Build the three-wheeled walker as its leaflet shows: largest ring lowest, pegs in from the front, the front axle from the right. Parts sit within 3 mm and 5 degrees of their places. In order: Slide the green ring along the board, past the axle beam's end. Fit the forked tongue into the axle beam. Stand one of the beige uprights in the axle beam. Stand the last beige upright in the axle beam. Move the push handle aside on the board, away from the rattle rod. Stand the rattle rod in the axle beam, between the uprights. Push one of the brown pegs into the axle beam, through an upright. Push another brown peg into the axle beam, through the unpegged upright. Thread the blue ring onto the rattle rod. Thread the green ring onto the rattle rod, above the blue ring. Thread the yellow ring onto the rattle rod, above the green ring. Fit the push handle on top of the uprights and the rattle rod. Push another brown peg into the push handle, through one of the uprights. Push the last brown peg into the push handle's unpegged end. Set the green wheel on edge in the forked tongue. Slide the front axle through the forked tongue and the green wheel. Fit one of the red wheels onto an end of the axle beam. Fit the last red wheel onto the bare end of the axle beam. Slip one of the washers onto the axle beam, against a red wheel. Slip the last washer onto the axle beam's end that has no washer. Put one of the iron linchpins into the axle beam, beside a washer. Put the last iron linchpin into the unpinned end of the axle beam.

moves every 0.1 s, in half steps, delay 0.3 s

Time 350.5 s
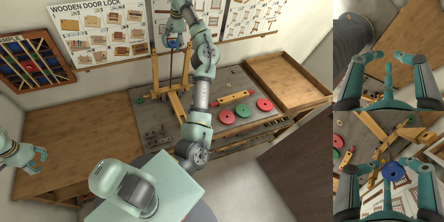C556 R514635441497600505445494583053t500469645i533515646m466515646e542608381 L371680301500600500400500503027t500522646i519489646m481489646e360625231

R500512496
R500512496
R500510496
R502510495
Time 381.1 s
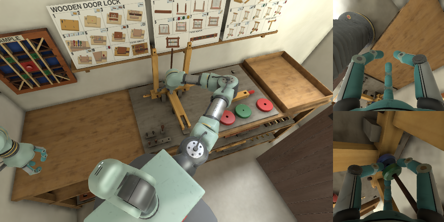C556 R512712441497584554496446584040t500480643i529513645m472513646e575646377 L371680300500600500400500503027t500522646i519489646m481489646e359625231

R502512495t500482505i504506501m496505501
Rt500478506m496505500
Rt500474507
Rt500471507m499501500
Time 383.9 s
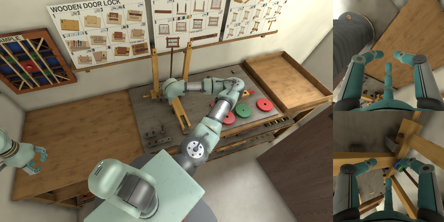C556 R510706417498584553496446584061t500462647i533519647m467519647e580646373 L371680301500600500400500503027t500522646i519489646m481489646e359625231

hold
R500496500
hold
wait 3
B498496500
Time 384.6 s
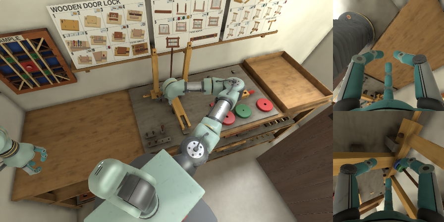C556 R510706418498585553496447584061t500462647i533519647m467519647e580646373 L371680301500600500400500503027t500522646i519489646m481489646e359625231

B495488500
B490477500
B485466500
B480456500
B477448500
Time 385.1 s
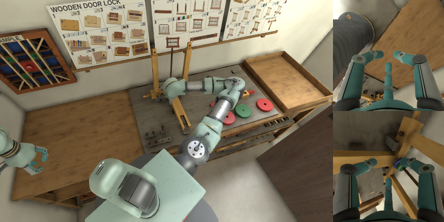C556 R513706419498584554495446584061t500462647i533519647m467519647e585646375 L374680301501600500400501503027t500522646i519489646m481489646e364625232

B474442501
B472438501
B472437501
B472438500
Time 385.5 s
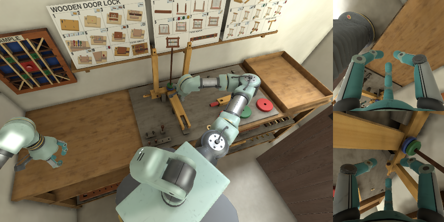C556 R536706427498584553496447584061t500462647i533519647m467519647e606646382 L397679309500600500400500503027t500522646i519489646m481489646e385625240

B473440500
B475445500
B479451500
B483460500
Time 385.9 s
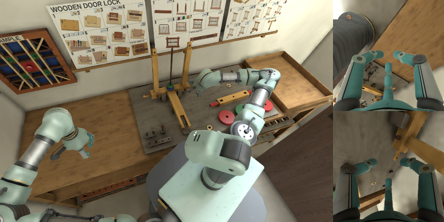C556 R562706436497585553495447584061t500462647i533519647m467519647e632646392 L423679319500600500400500502027t500522646i519489646m481489646e412625249

B487470500
B491482500
hold
hold
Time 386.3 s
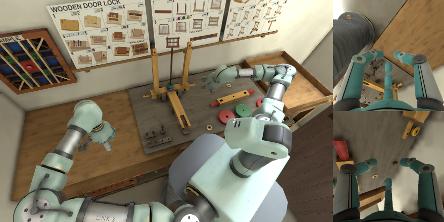C556 R580707443497585553495447585061t500462647i533519647m467519647e649646399 L441679325500600500400500502027t500522646i519489646m481489646e429625255

hold
hold
hold
hold
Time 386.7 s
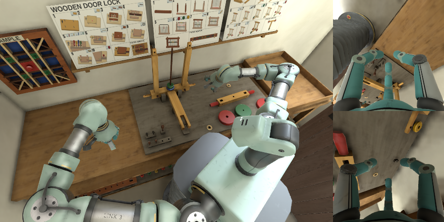C556 R580706443498584554495446584061t500462647i533519647m467519647e651646399 L442680325500600500400500502027t500522646i519489646m481489646e431625255

hold
hold
hold
hold
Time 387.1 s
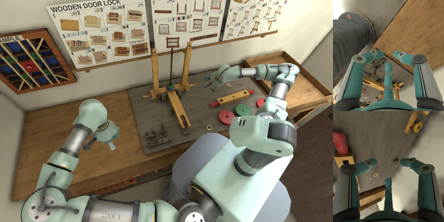C556 R581706443498585553495447584061t500462647i533519647m467519647e651646399 L443679326500600500400500503027t500522646i519489646m481489646e431625256

hold
hold
R498496501
R487496518497496506500
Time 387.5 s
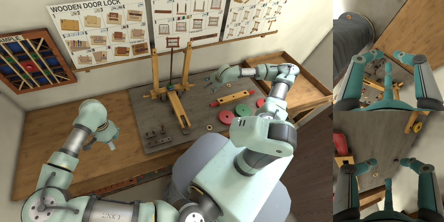C556 R581706443498585553495447584061t500462647i533519647m467519647e651646399 L442680325500600500400500502027t500522646i519489646m481489646e431625256

R470494541492492511500
R451494569489488517500
R438494592487486523500
R432496603487484527500
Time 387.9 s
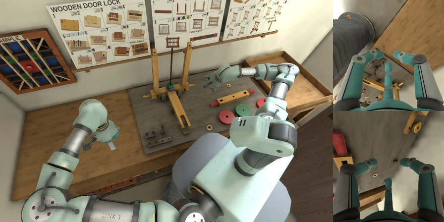C556 R579706445495585552495448585061t500462647i533519647m467519647e651646399 L442679325500600500400500502027t500522646i519489646m481489646e431625256

R432496611487486532500
R432504611489488535500
R431512609492490536500
R432528603496492536500e424518536
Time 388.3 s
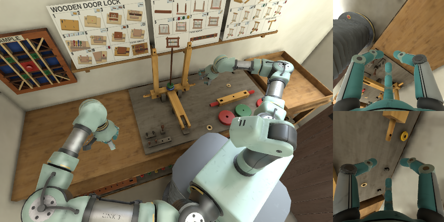C556 R569706461480588544495454589061t500462647i533519647m467519647e644645404 L442680326500600500400500502027t500522646i519489646m481489646e431625256

R431544597499494537500
R432562586502498538500
R435574573505500536500
R443576555508502532500
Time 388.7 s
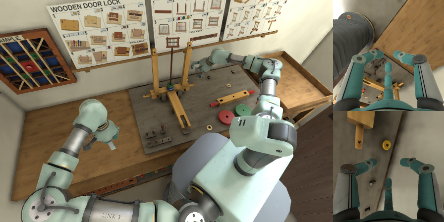C556 R557710478461584538499458591061t500462647i533519647m467519647e632647409 L442680326500600500400500502027t500522646i519489646m481489646e431625256

R453570540507502526500
R471548522
hold
hold
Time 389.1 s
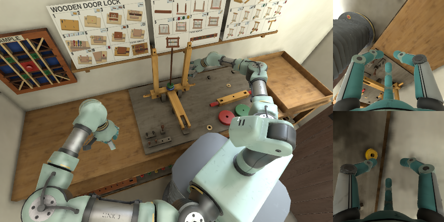C556 R547722489447574540507456590061t500462647i533519647m467519647e621657412 L442680326500600500400500502027t500522646i519489646m481489646e431625256

hold
hold
hold
hold
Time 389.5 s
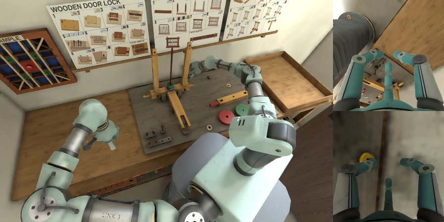C556 R545725490444572541509456589061t500462647i533519647m467519647e619660412 L442679325500600500400500502027t500522646i519489646m481489646e431625256

hold
R501500497
R499504498
R499506498
R498508496503500501500
R498510496
R498510496
